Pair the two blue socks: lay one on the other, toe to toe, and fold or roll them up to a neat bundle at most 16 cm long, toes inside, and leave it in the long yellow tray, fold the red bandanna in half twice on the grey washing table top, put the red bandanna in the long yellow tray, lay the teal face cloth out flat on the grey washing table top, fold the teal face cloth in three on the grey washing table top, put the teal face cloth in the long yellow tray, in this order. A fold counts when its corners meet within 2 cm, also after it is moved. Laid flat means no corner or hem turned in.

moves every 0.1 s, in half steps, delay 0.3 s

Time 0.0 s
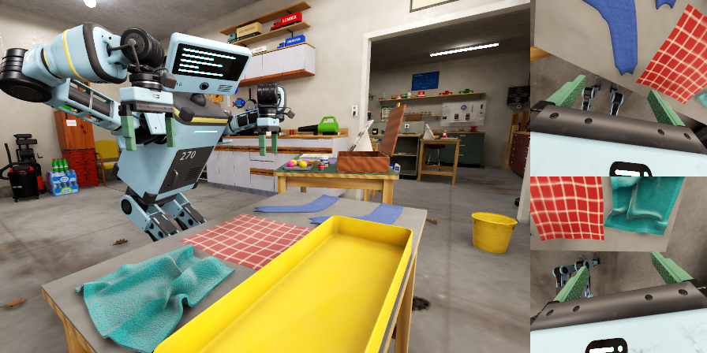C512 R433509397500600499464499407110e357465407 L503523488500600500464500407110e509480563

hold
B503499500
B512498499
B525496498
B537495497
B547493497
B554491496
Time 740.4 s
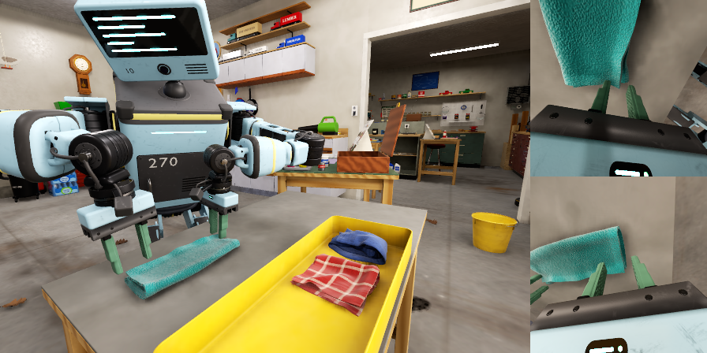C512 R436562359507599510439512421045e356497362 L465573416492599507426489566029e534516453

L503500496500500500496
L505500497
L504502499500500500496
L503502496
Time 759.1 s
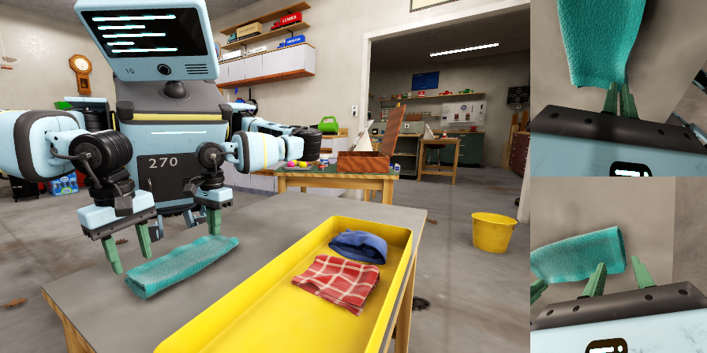C512 R436562358507599510439512421045e356497362 L463571413500600500421500562007e531512449

L496510501
L498508502
L500506502
L500506502
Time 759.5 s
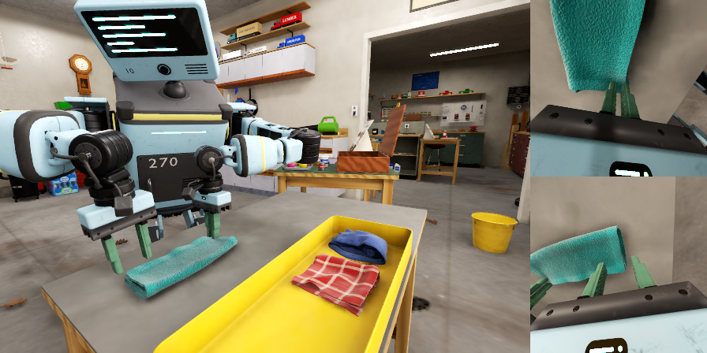C512 R436562358507599510439512421045e356497362 L462574413500600500421500562004e530513449

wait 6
L500500500500500500504
L500494500500500500505
L502486500500498500500e500486498
L502478498500494500505
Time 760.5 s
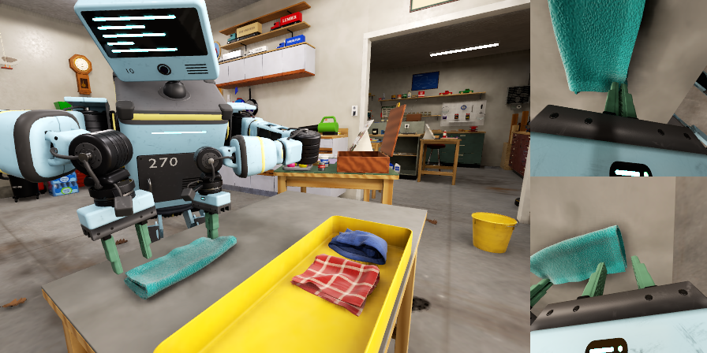C512 R436562359507599510439512421045e356497362 L462574414500600500421500562003e530514449

L505476497500482502500
L507478495500468502507
L511484491499450504500
L516488490499436506506
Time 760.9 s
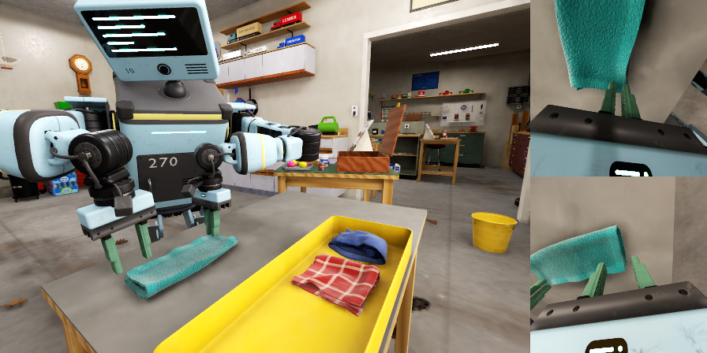C512 R436562358507599510439512421045e356496362 L462571413500600500420500560011e530511448

L518490488499430506500e516502516
L516490488499428506507e512500514
L516490486499426506500e512504514
L516490486499428506506e514508516
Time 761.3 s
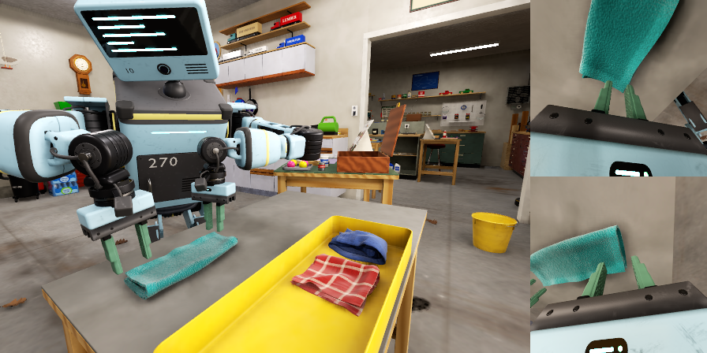C512 R436562358507599510439512421045e356496362 L464567412497600499404498529024e532512451

L516492488499428506500e514506516
L516490488499428506506
L516492488499432506500
L516492488499436506500
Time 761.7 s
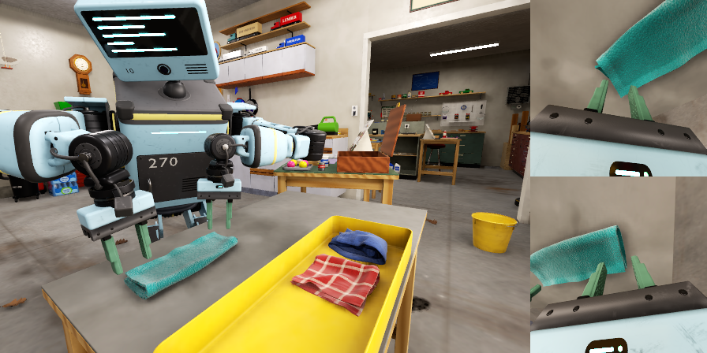C512 R436562359507599510439512421045e356497362 L468565409494600496403494475037e535512454

L511494491499452504500
L507496495500470502500
L502498498500486502500
L502500498500494502503
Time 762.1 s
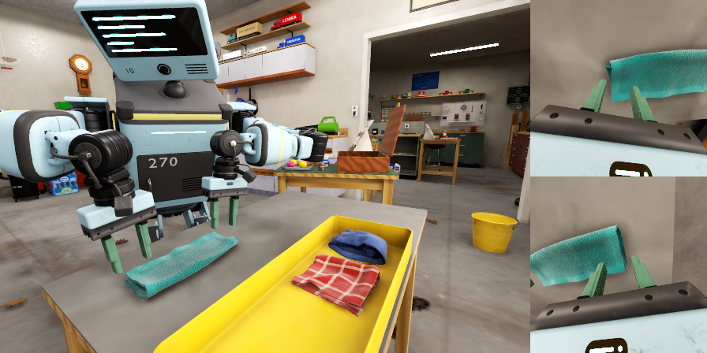C512 R436562358507599510439512421045e356497362 L472563407493599492429489431043e537514457

L500500500
hold
hold
hold
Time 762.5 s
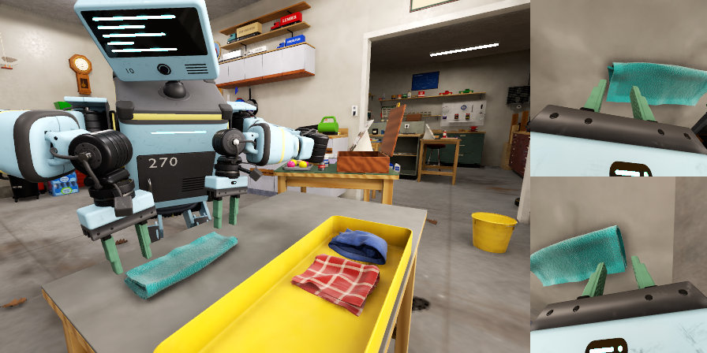C512 R436562358507599510439512421045e356497362 L473563406493599491440488421046e537514457

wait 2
L494502503500500498496
L487504508502500498487
L476506515506500499500
L467506520508500499491
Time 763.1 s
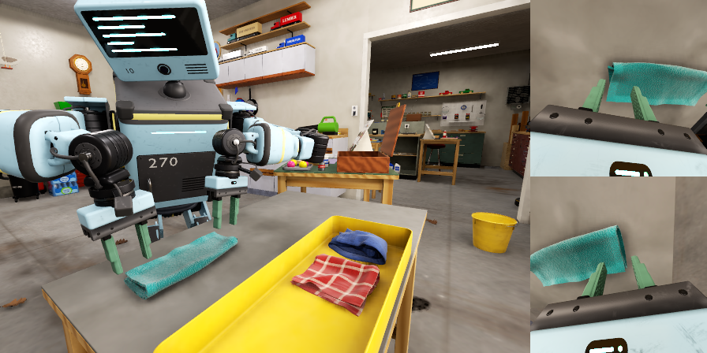C512 R436562358507599510439512421045e356497362 L472563406493599491440488421046e537515457

L460508523510500499500e477500475
L460510523510500499491
L460510523510500499500
L465510521510500499495
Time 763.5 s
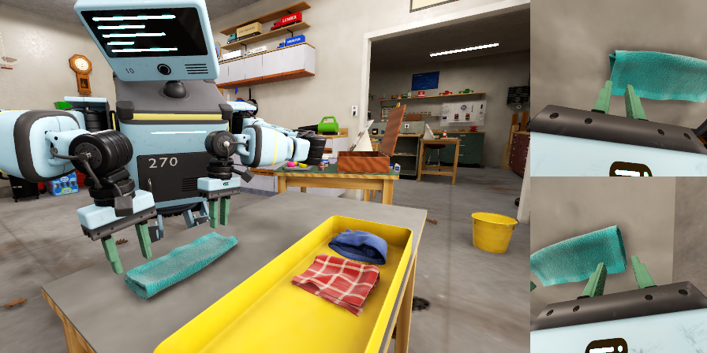C512 R436562358507599510439512421045e356497362 L466564409494600495440493420024e535516454

L473514516508500499500
L482518512504500499500
L491520505
L498520502500500500497
